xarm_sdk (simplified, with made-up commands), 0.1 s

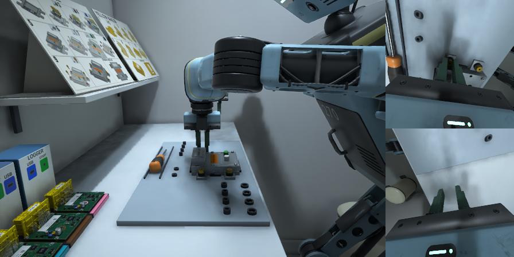R 453 -312 93, 1 0 -100, 100 2 1, 28. L 489 -67 41, 1 0 -100, -100 -1 -1, 13. Base. Camera 451 759 308, 8 -97 -23, -100 -7 -4
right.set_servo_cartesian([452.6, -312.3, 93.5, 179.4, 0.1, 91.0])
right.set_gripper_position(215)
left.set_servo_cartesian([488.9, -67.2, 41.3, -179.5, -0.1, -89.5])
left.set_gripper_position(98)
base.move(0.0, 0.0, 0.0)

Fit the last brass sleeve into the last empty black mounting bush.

right.set_servo_cartesian([453.1, -312.5, 93.3, 179.4, 0.1, 91.0])
left.set_servo_cartesian([488.0, -67.0, 34.8, -179.7, 0.0, -89.6])
left.set_gripper_position(2)
base.move(-0.1, 0.1, 0.0)
